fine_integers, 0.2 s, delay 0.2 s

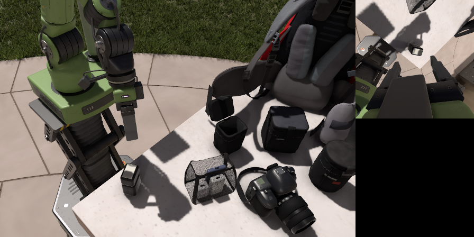R 393 -43 222, 26 -14 -95, 81 -51 30, 81. Camera 804 -329 768, -45 52 -72, 73 68 4
39259,-4322,22182,25171,13948,2389,8100

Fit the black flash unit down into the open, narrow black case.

41637,-8453,17349,29503,9829,2574,8100
